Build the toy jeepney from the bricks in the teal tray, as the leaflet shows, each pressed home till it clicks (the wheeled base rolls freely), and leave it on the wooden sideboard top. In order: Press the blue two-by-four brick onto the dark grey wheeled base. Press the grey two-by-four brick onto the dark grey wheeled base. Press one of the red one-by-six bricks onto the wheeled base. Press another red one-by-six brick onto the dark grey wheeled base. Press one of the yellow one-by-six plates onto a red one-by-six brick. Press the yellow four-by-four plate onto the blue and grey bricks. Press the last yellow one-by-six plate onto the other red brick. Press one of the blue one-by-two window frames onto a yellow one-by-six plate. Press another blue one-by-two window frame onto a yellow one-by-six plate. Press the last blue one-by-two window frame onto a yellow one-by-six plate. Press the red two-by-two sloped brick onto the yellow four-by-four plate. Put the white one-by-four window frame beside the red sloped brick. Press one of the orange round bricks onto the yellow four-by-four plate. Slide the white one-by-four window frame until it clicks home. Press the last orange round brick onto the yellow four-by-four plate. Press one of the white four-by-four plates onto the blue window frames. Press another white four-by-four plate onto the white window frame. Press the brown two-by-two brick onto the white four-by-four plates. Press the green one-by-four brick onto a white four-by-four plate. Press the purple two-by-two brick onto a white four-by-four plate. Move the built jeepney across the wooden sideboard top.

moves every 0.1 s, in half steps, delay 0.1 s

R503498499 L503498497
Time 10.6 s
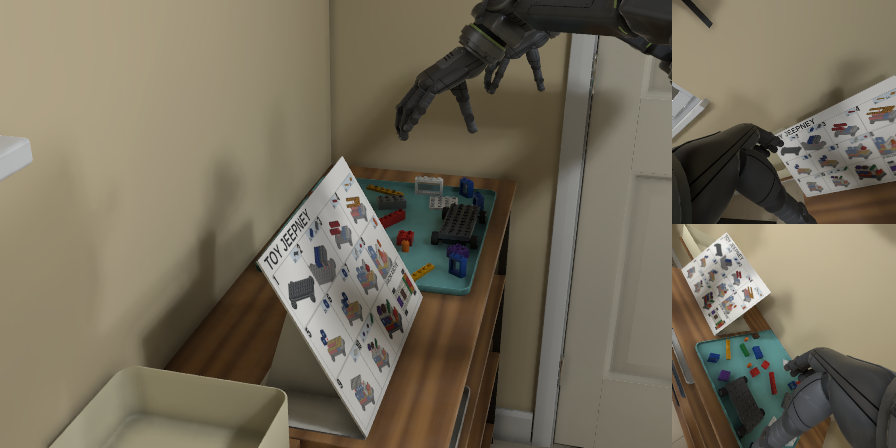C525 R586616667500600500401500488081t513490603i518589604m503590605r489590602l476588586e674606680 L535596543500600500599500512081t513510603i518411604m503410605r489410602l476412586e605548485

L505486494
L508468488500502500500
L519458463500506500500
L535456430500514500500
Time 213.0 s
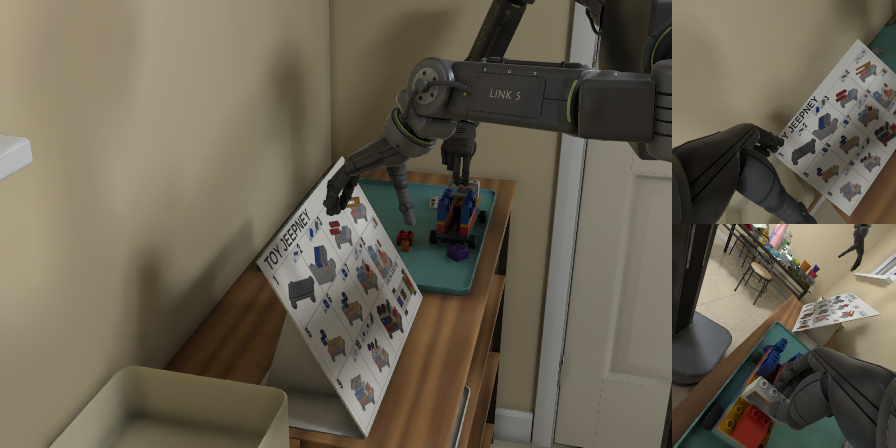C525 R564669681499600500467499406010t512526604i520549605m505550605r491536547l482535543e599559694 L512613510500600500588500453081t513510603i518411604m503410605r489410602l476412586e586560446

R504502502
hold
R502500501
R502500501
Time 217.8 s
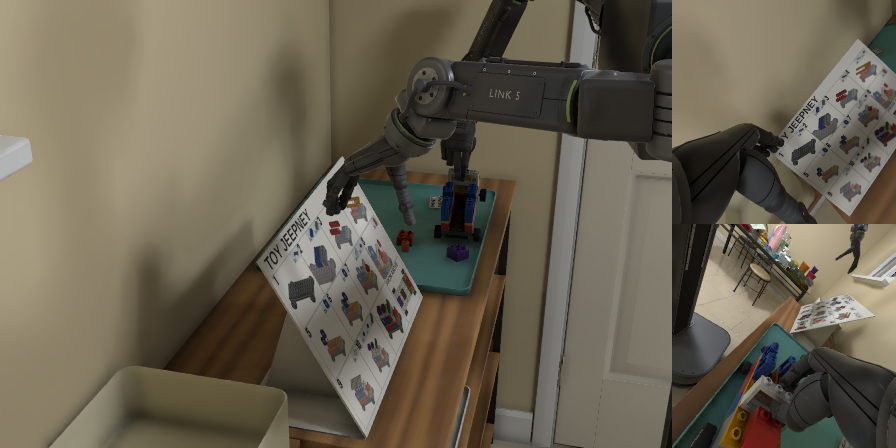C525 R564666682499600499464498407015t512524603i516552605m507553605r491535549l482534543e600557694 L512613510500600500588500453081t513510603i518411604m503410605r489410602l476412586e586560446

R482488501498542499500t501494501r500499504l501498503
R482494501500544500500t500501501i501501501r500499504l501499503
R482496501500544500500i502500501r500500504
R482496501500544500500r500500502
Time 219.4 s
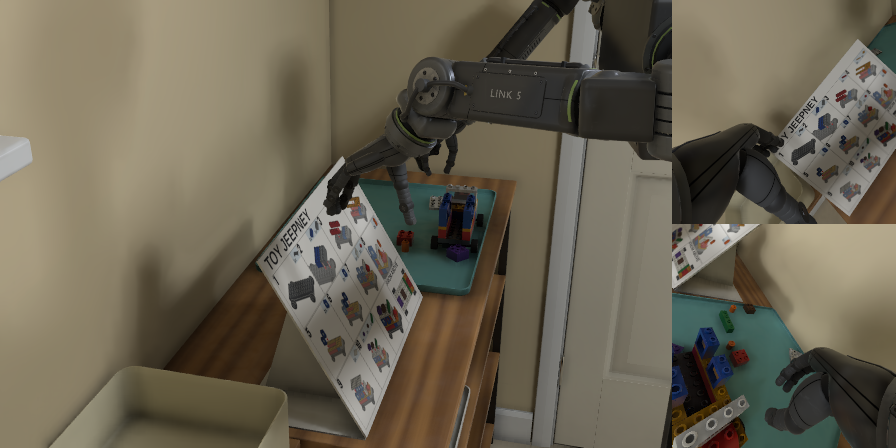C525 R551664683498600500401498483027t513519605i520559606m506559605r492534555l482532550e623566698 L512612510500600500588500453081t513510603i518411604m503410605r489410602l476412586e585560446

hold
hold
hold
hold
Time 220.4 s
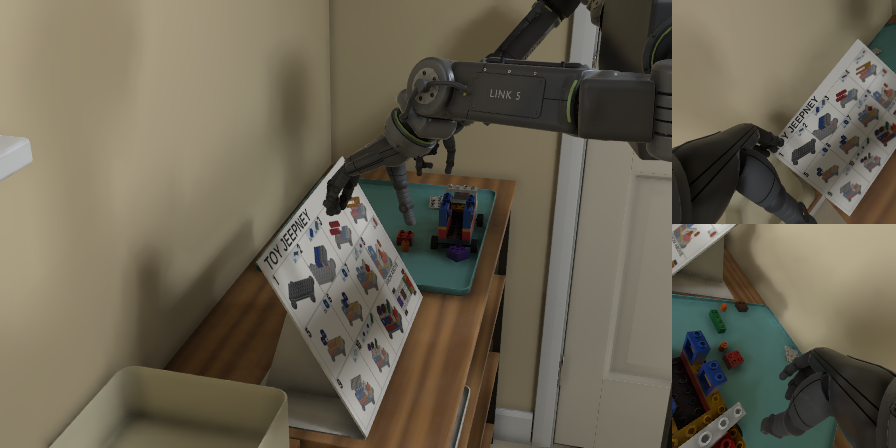C525 R549664683497600501401498488041t512505606i517576607m504542589r492534555l482532550e624567698 L512613510500600500588500453081t513510603i518411604m503410605r489410602l476412586e585560446

Rm501499487
hold
Rm500500497
R501492498t500503501i499491501
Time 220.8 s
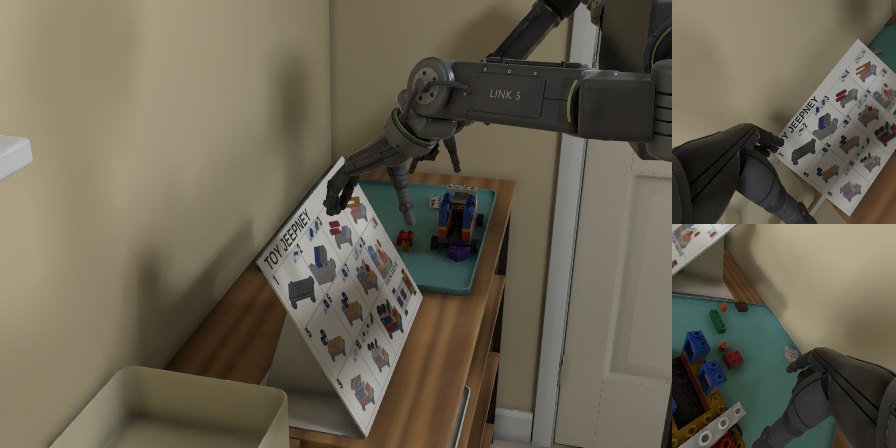C525 R549664683497600501401498488060t512490603i513589604m506537563r492534555l482532550e624567698 L512613510500600500588500453081t513510603i518411604m503410605r489410602l476412586e585560446

R497476492t500509501i499485501
R489460477t500511501i500485501
R472456447t500512500i500487500
R455464422t500510500i500487500
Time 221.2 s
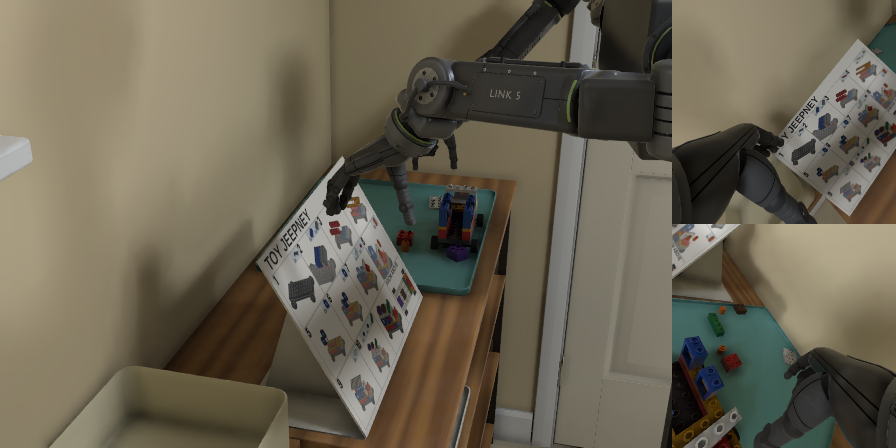C525 R548661682497600501401497488045t512498605i512575605m505536562r492534555l482532550e624565698 L512613510500600500588500453081t513510603i518411604m503410605r489410602l476412586e585560446

R442476402499502497500t500511500i500488500
R436486395t500512500i500495500
R432492394t500510500i500495500
R433496392500502500500t500509500
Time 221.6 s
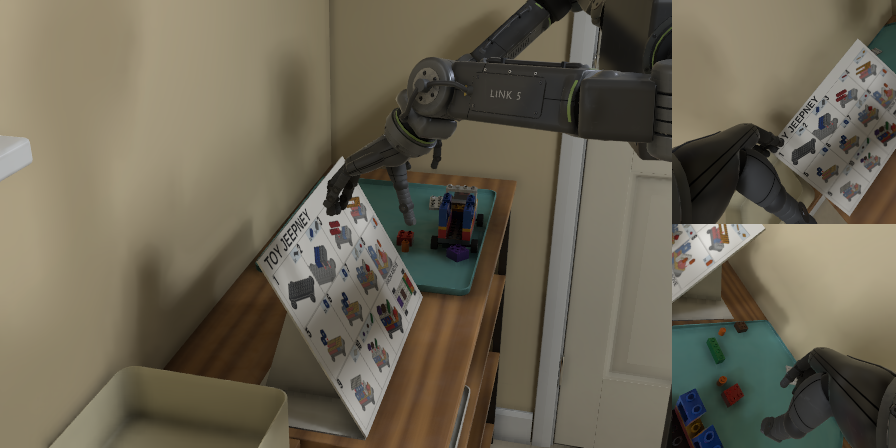C525 R539656666499600500401499489025t512511605i512561605m505536562r492534555l482532550e619573698 L512613510500600500588500453081t513510603i518411604m503410605r489410602l476412586e585560446

R433496392t501501499i501493499e424592474
R435498393500502500500t500500499i500499500
R434504395500502500500t500502500i500499500
R436516395t500511498i501493498m500500499r500500499l500501499
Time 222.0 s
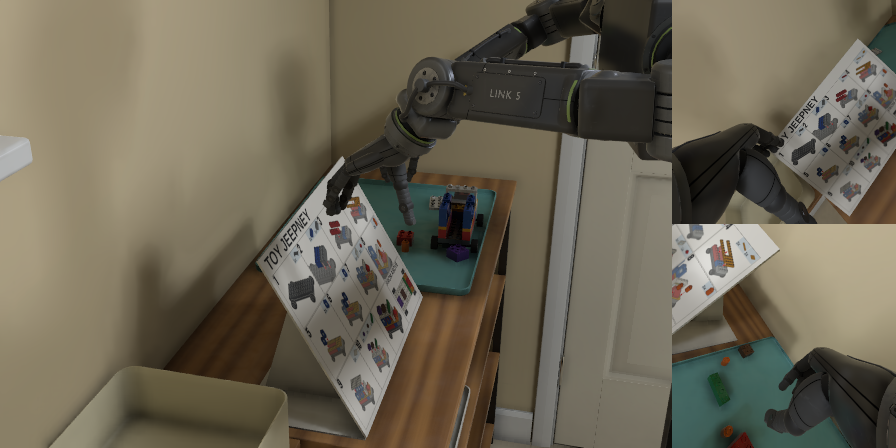C525 R526656648499600500400500490016t513517604i513556605m505536562r492534555l482532550e607590694 L512613510500600500588500453081t513510603i518411604m503410605r489410602l476412586e586560446

R440536402t500500501i500501500m500501500r500500501l500500501
R449560415t500500501m500500501r500500501
R462586434500502500500t500497501m500500501
R476602456
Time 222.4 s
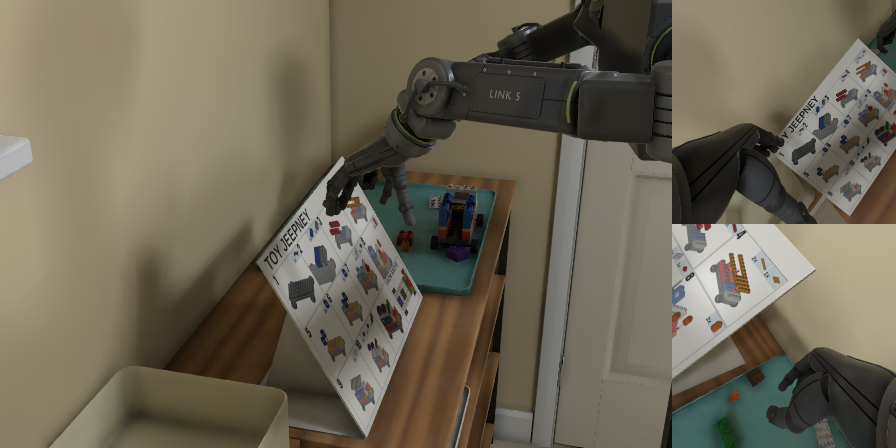C525 R515661630500600500400500491013t513521605i513557605m505537562r492534556l482532550e593605684 L512613510500600500588500453081t513510603i518411604m503410605r489410602l476412586e586560446

R489606477
R497596492
R502576501e500526476
R504552502
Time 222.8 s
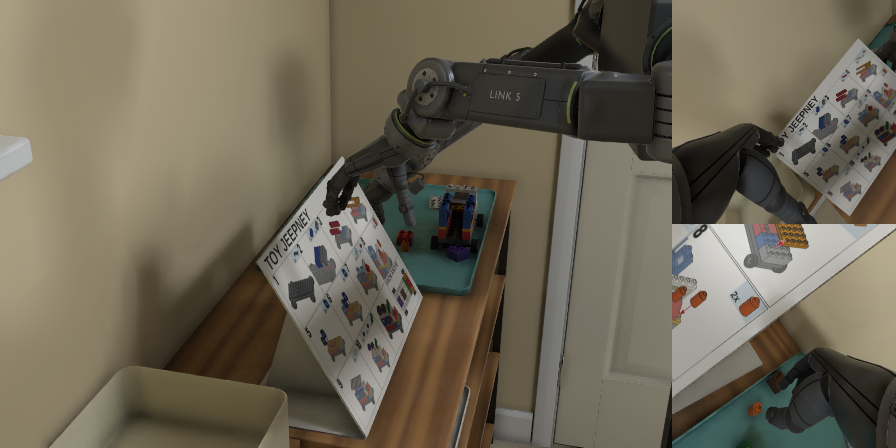C525 R511679624501600500400501492014t513520605i513558605m505537563r492534556l482532550e589615674 L512613509500600500588500453081t513510603i518411604m503410605r489410602l476412586e586560446

R503526503
R504510502
hold
hold
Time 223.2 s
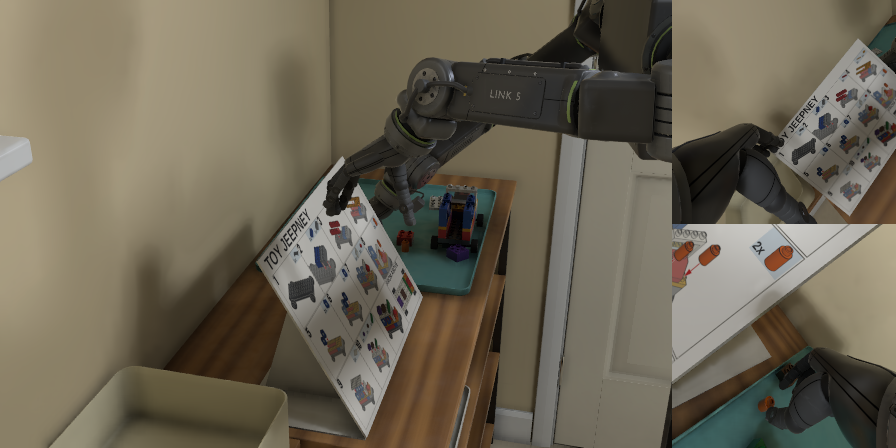C525 R511686624500600500400500492014t513520605i513558605m505537563r492534556l482532550e589617672 L512613509500600500588500453081t513510603i518411604m503410605r489410602l476412586e586560446

hold
hold
hold
R501500503
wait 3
R502510501
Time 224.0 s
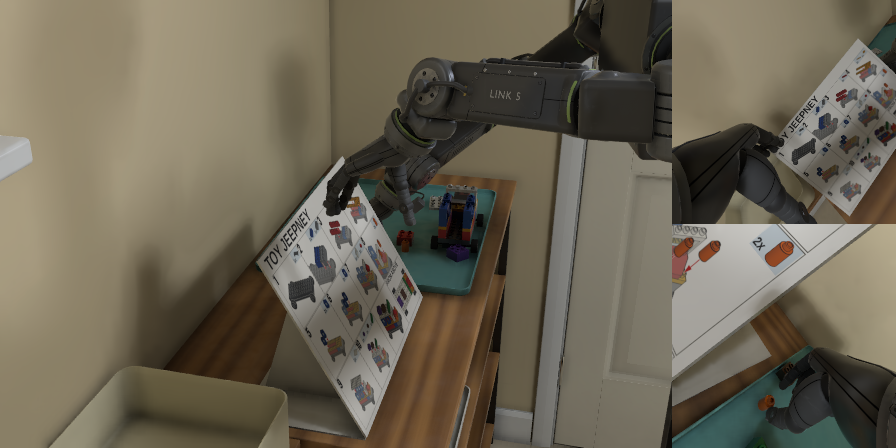C525 R511686624500600500400500492014t513520605i513558605m505537563r492534556l482532550e589617672 L512613509500600500588500453081t513510603i518411604m503410605r489410602l476412586e586560446

R504520502499500502500
R504526500
R504522502
R502514501
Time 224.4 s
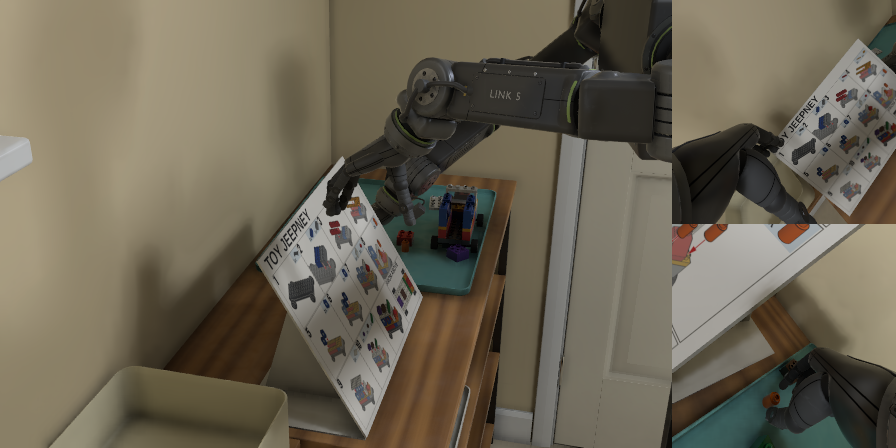C525 R511690624500600500400500492014t513520605i513558605m505537563r492534556l482532550e589618672 L512613509500600500588500453081t513510603i518411604m503410605r489410602l476412586e586560446

hold
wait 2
Rt500503500i500498500
Rt500506500i500496500
hold
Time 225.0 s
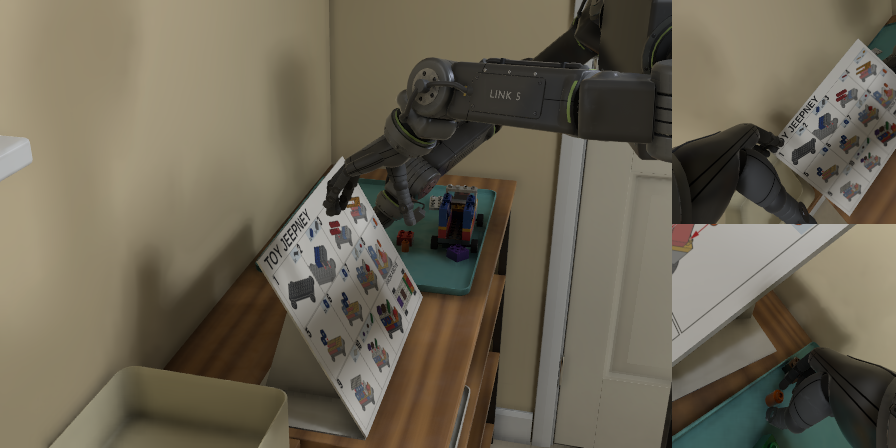C525 R511691625500600500400500492014t513521605i513558605m505537563r492534556l482532550e590619671 L512613509500600500588500453081t513510603i518411604m503410605r489410602l476412586e586560446

Rt500505500i500496500
Rt500505500i500496500
Rt500505500i500496500
Rt500501500i500499500
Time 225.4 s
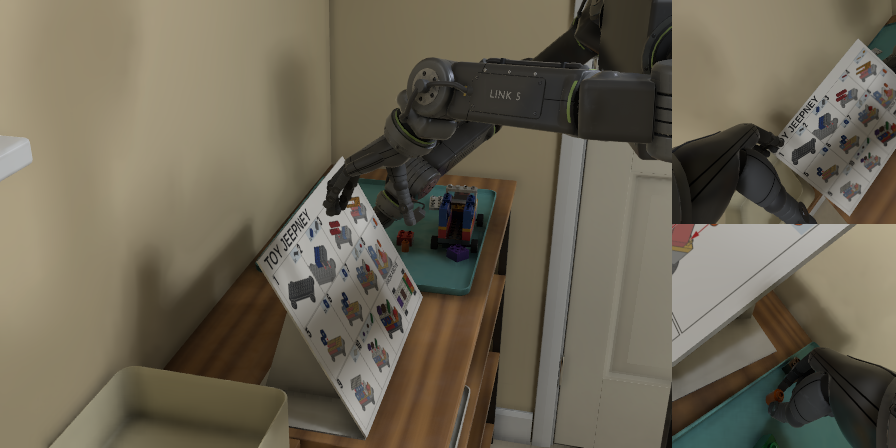C525 R511691625500600500400500492005t513527605i513553605m505537563r492534556l482532550e590619671 L512613509500600500588500453081t513510603i518411604m503410605r489410602l476412586e586560446

Rt501505498i501495498m500500498r500500498l501501499
R502496501t500507497i501493497m500500497l501500498
R502480501t500509497i501492498r500500497l501500498
R502458501500498500500m500500497l500500498
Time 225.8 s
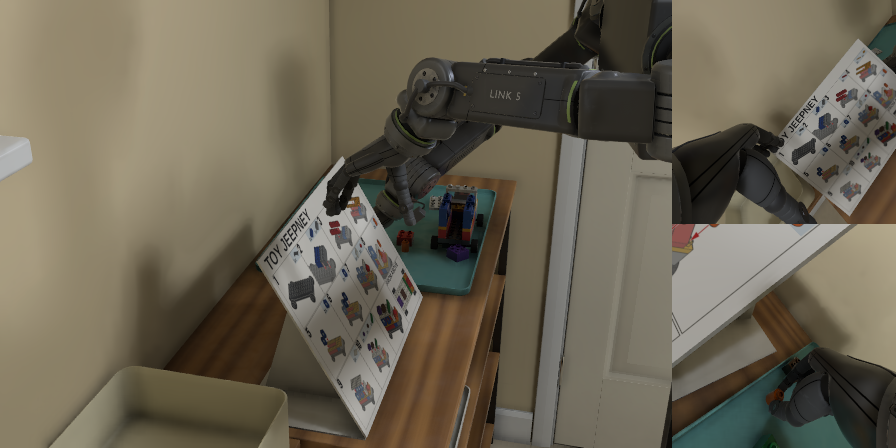C525 R511691624500600500400500492004t513528604i513552605m506537561r492534554l482533549e590619671 L512613509500600500588500453081t513510603i518411604m503410605r489410602l476412586e586560446

R503428503t501508498r500500498l500500498
R507404508500496500500m500500497r500500498l500500498
R519392522500494500500
R531392538500490500500m500500497r500500498l501501498
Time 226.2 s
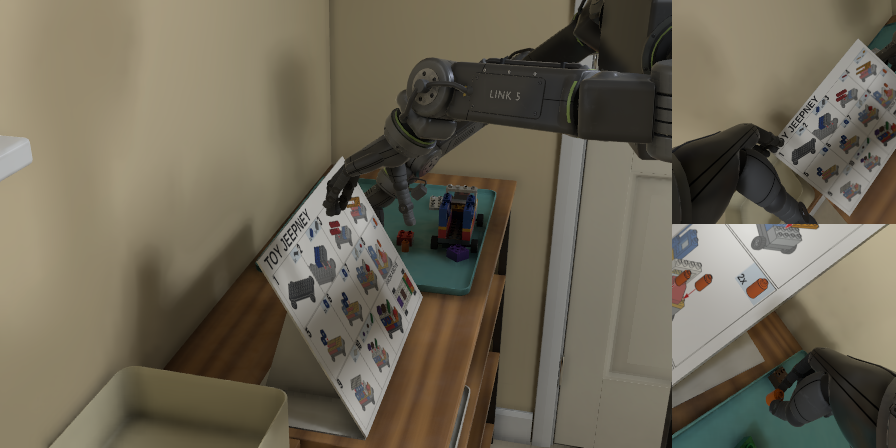C525 R512678625499600500400499490003t513529604i513552605m506537557r492533552l482533547e590615675 L512613509500600500588500453081t513510603i518411604m503410605r489410602l476412586e586560446

R547408561501484498500
R561430579499480497500
R570458592498476499500t501507498m500501499r500501498l500501499
R575478599498474499500
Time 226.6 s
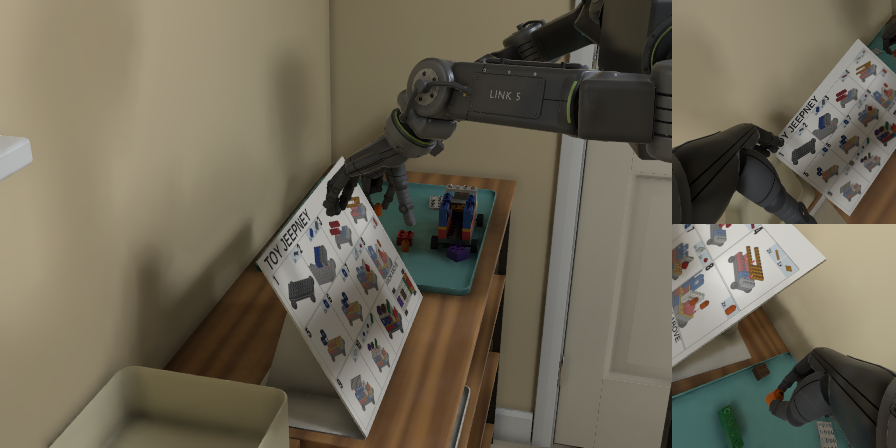C525 R520662636499600500402499481003t513529604i513552605m506537555r492534550l483534545e597602687 L512613509500600500588500453081t513510603i518411604m503410605r489410602l476412586e586560446

R578492602498474499500
R580498603499474497500
R580502603501474498500
R578502602501474498500
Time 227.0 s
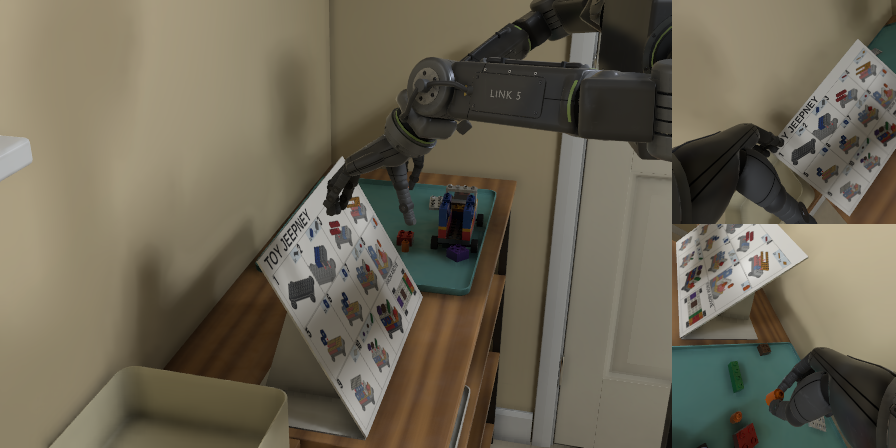C525 R534661654500600500406500465004t513529604i513552605m506538554r492534549l482534544e611585696 L512613510500600500588500453081t513510603i518411604m503410605r489410602l476412586e586560446

R577502600500476500500
R574502598498476499500
R572506597500478500500
R568514596500476500500
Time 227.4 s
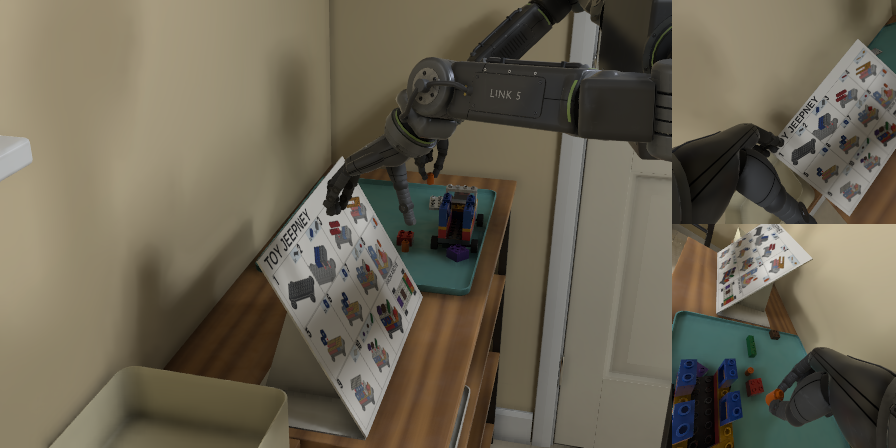C525 R547661671500600500413500451004t513529604i513552605m506538554r492534549l482534544e621571698 L512613510500600500588500453081t513510603i518411604m503410605r489410602l476412586e586560446

R559532582499480502500
R544550562499484502500
R527558537
R513554515
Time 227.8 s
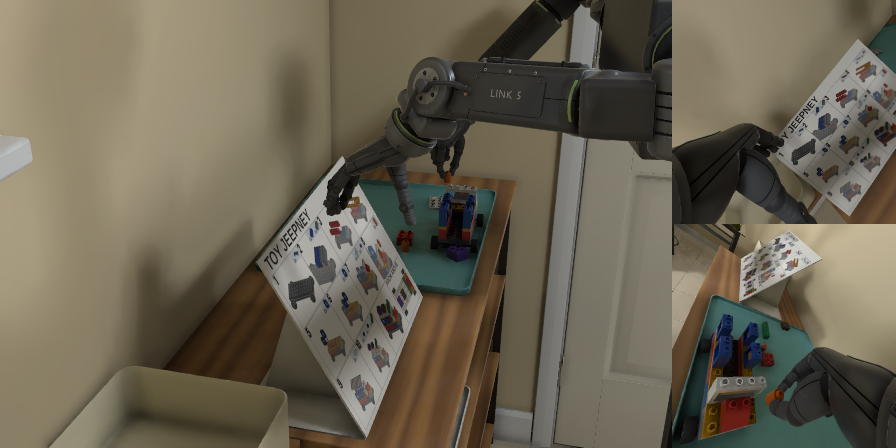C525 R557668685500600499419499441004t513529604i513552605m506538554r492534549l482534544e624569698 L512612510500600500588500453081t513510603i518411604m503410605r489410602l476412586e585560446

R507536503500498500500
hold
hold
hold
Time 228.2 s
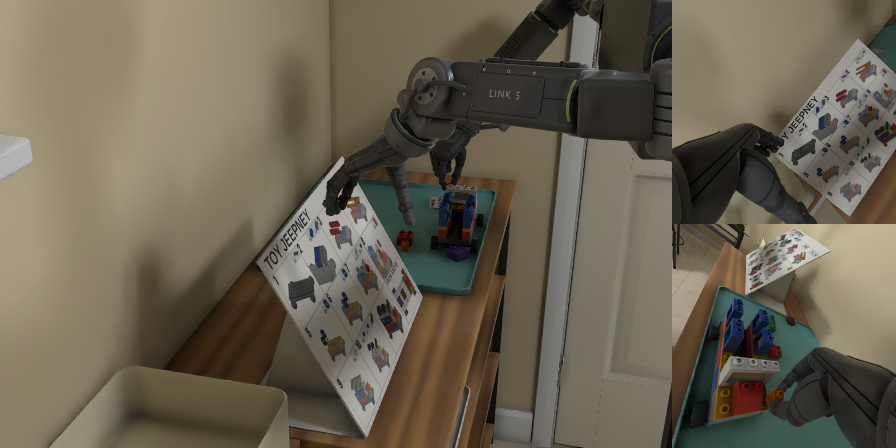C525 R558674686500600499420499440004t513529604i513552605m506538554r492534549l482534544e622573698 L512613510500600500588500453081t513510603i518411604m503410605r489410602l476412586e585560446

hold
R501500498
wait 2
R504500500499500502500
R508502502497500503500
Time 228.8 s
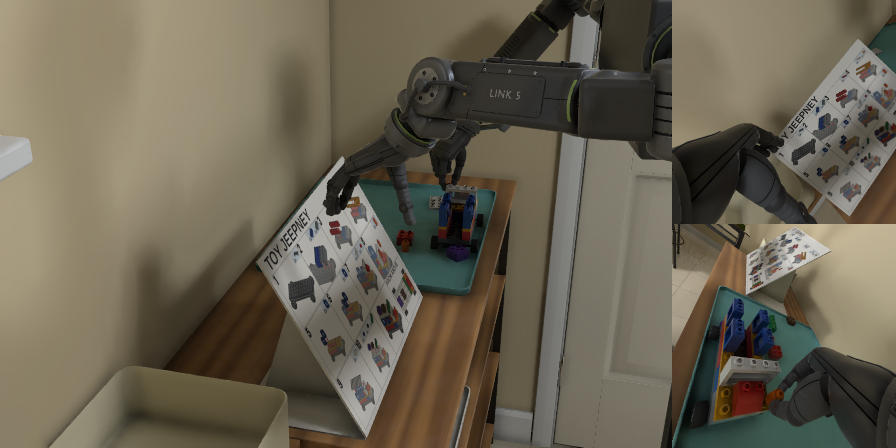C525 R558674686500600499420499440004t513529604i513552605m506538554r492534549l482534544e622573698 L512613510500600500588500453081t513510603i518411604m503410605r489410602l476412586e585560446

R510502502496500505500
R508502502e502504501
R504504500497500501500e502506501
R503504499e500506500
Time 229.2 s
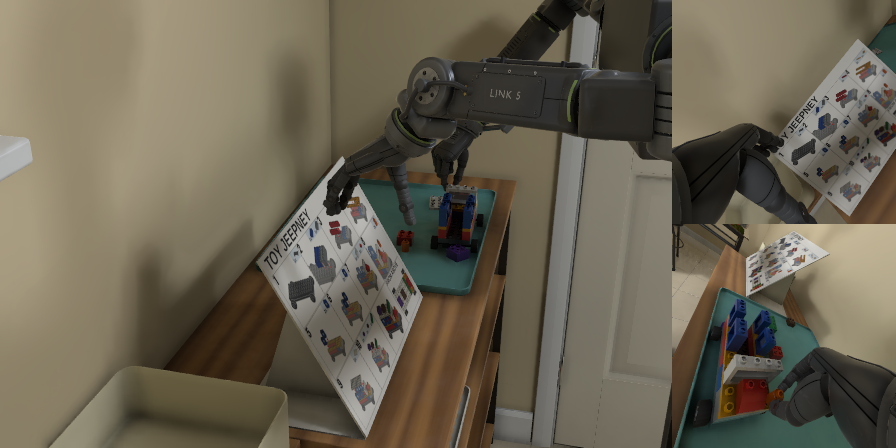C525 R559675686498600497420497440004t513529604i513552605m506538554r492534549l482534544e622573698 L512613510500600500588500453081t513510603i518411604m503410605r489410602l476412586e585560446

Re497504501
R503502499
R503502499e497502501
R503504499e497502501
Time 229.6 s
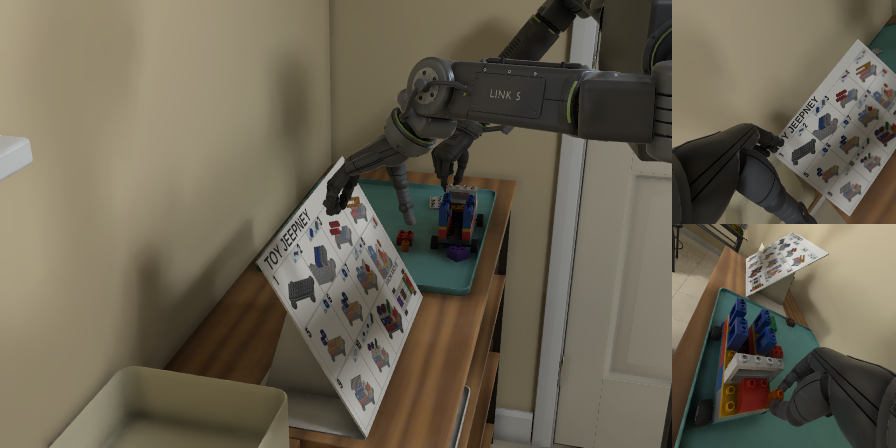C525 R559675686498600497420497440004t513529604i513552605m506538554r492534549l482534544e622574698 L512612510500600500588500453081t513510603i518411604m503410605r489410602l476412586e586560446

R503504499e497502501
Re498502499
hold
hold
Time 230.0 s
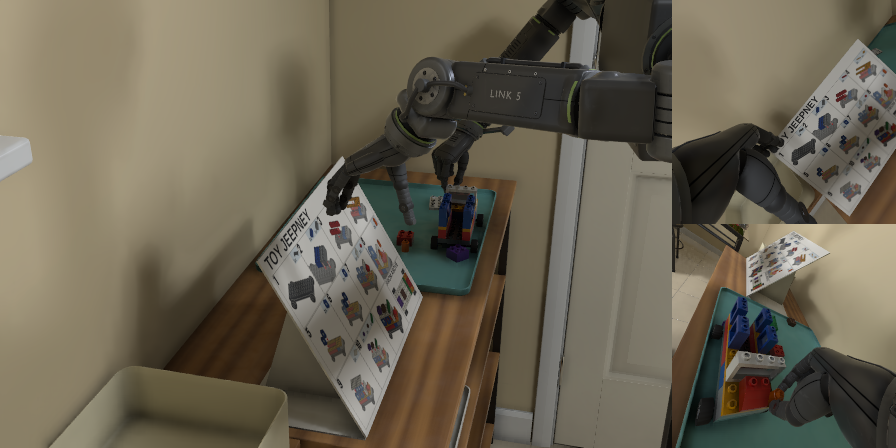C525 R559676686498600497420497440004t513529604i513552605m506538554r492534549l482534544e622575698 L512613510500600500588500453081t513510603i518411604m503410605r489410602l476412586e586560446

hold
hold
hold
R503502499t501509498i502489497r500501500
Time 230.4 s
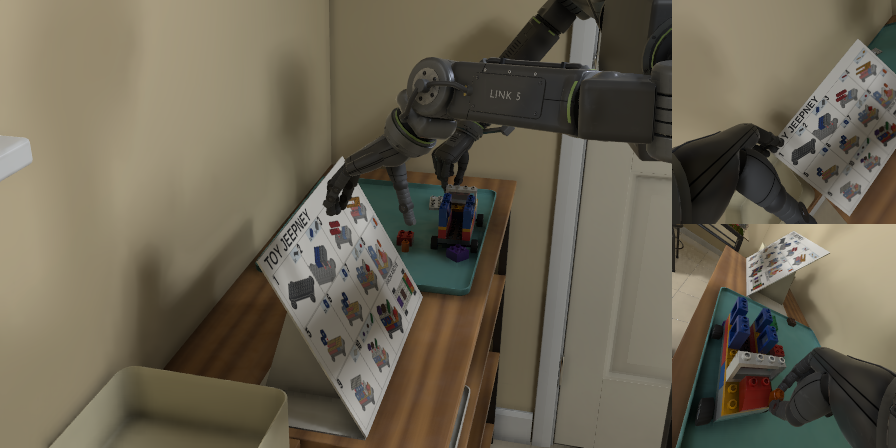C525 R559676686498600497420497440004t513529604i513552605m506538554r492534549l482534544e622575698 L512613510500600500588500453081t513510603i518411604m503410605r489410602l476412586e585560446

R503504499t501516494i503483493
R503504499t502522491i504477490r500501499l500500499
Rt502523491m500500499
hold
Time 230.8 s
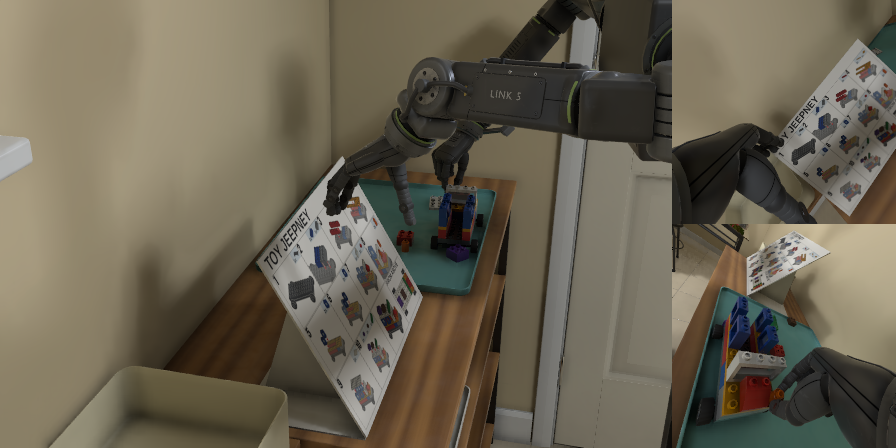C525 R559676686498600497420497440003t513529604i513551605m506538554r492535549l482534544e622575698 L512613510500600500588500453081t513510603i518411604m503410605r489410602l476412586e585560446

Rr499501499l500501499
Rt504522490m500500499
hold
hold
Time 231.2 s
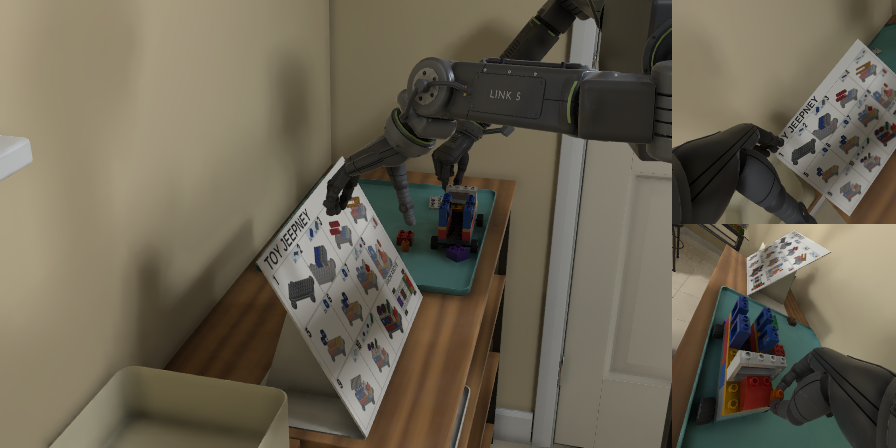C525 R559676686499600497420497440002t512530604i515551605m506538553r491536547l482535543e622575698 L512613510500600500588500453081t513510603i518411604m503410605r489410602l476412586e585560446

hold
Rt502511497i501488496
Rt500500501i500499500
R503500499t500499500i500501500
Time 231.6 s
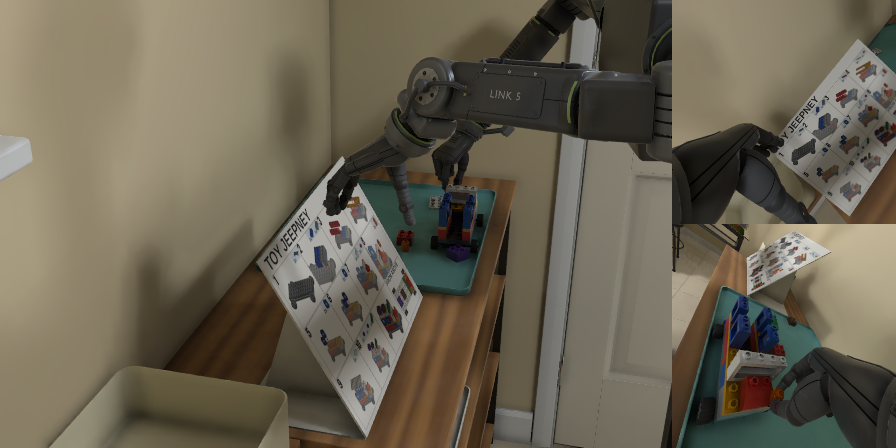C525 R559676686499600497420497440002t512530604i515552605m506538553r491536547l482535543e622575698 L512613510500600500588500453081t513510603i518411604m503410605r489410602l476412586e586560446

Rt500499500i500502500
Rt500499499i500502500
Rt500498500i500502500
Rt501494500i500504500m500499504r500498502l500498502
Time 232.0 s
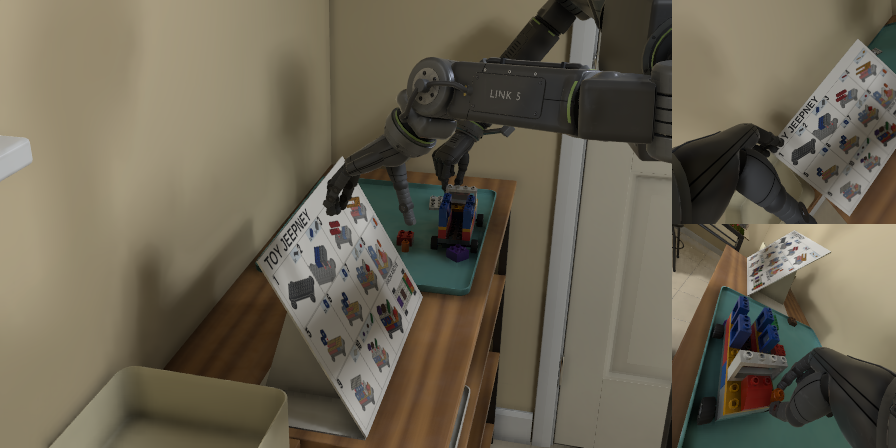C525 R559677686499600497420497440006t512527604i514555606m506538553r491536547l482535543e622575698 L512613510500600500588500453081t513510603i518411604m503410605r489410602l476412586e586560446

Rt501495500i499503500m500500505r500499503l500499502
Ri499501500m500500505r500499506l501498505
Rm499500505l500500503
Ri499499500l500500502
